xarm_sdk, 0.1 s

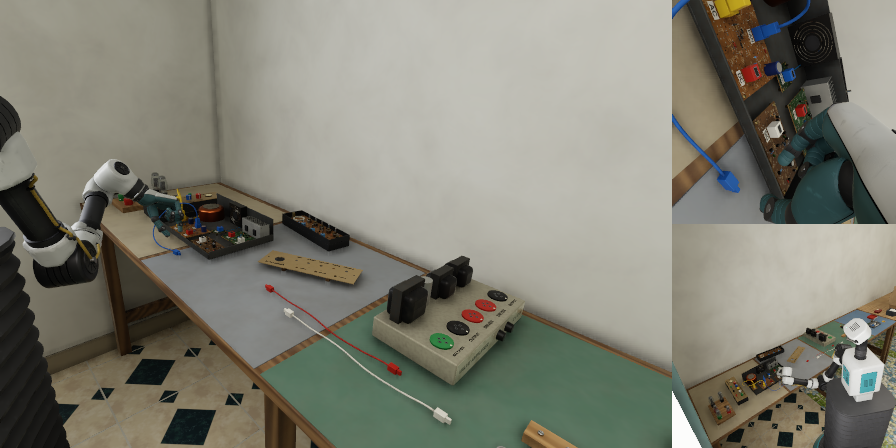R 432 -398 77, -35 -36 -87, 72 -70 0, 17, tips 15 24 125, 15 70 125, 7 43 74, -10 40 66, -21 39 59. Base. Camera -713 -579 522, 90 -27 -35, -26 -96 5
arm.set_servo_cartesian([432.0, -398.1, 77.2, -179.8, 29.9, 45.9])
arm.set_gripper_position(151)
arm.move_thumb(15.3, 24.4, 124.6)
arm.move_index(15.1, 69.7, 125.2)
arm.move_middle(6.7, 43.3, 73.9)
arm.move_ring(-9.9, 40.4, 65.7)
arm.move_little(-21.0, 38.5, 59.1)
base.move(0.0, 0.0, 0.0)

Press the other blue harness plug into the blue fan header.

arm.set_servo_cartesian([431.1, -398.6, 65.4, -180.0, 36.0, 44.2])
arm.set_gripper_position(102)
arm.move_thumb(15.3, 29.4, 123.6)
arm.move_index(15.1, 66.7, 125.2)
arm.move_middle(6.6, 43.3, 73.4)
arm.move_ring(-10.0, 40.4, 65.9)
arm.move_little(-20.7, 38.5, 59.0)
